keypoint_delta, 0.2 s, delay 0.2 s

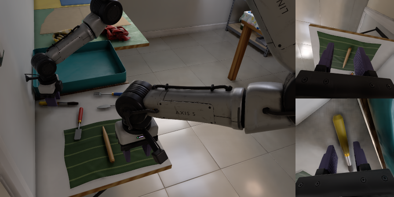R -373 649 754, 0 100 0, -3 0 100, 36. L -10 503 387, 0 100 0, -93 0 -37, 44. Base. Camera 677, 3 64 77, 100 -4 0

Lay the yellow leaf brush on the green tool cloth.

R500514500500500536502500464 L500500500 B500500500
